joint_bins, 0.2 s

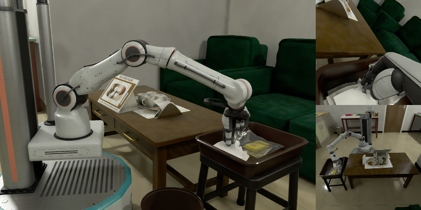R joints 21 51 62 17 82 -127, 743 -120 2, 1 1 -100, 41 91 1, 0, tips 20 55 178, 34 71 178, 9 73 179, -14 61 79, -31 59 72. Torso joints 65. Base. Camera 272 -1232 490, 13 95 -27, 99 -13 1

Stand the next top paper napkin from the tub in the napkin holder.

128 131 130 131 124 126 1 128 128 128 128 128 128 128 128 128 128 128 128 128 128 128 128 128 128 128
